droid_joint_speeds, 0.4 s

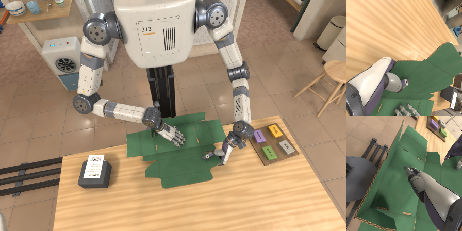R joints 15 30 -64 111 30 -70 -12, 298 -48 821, -6 -29 -96, 23 93 -29, 30, tips 55 104 74, 27 143 97, 4 156 99, -18 144 98, -40 124 85. L joints 8 29 -22 88 72 -58 63, 488 118 886, -14 -95 -28, -64 -12 75, 0, tips 14 -40 123, 20 -53 123, 3 -52 126, -12 -52 122, -28 -52 109. Torso joints 846. Base. Camera 804 -64 1762, -56 8 -82, 19 98 -4

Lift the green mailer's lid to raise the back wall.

[0.00, 0.00, 0.00, 0.00, 0.00, 0.00, 0.00, 0.73, 0.000, 0.000, 0.000, 0.000, 0.000, 0.000, 0.003, -0.006, 0.006, 0.000, 0.000, 0.000, 0.000, 0.000, 0.000, -0.18, 0.04, 0.07, 0.21, -0.02, 0.20, -0.13, 1.00, 0.000, 0.000, 0.000, 0.000, 0.000, 0.000, 0.000, 0.000, 0.000, 0.000, 0.000, 0.000, 0.000, 0.000, 0.000, 0.000, 0.000, 0.000, 0.000]
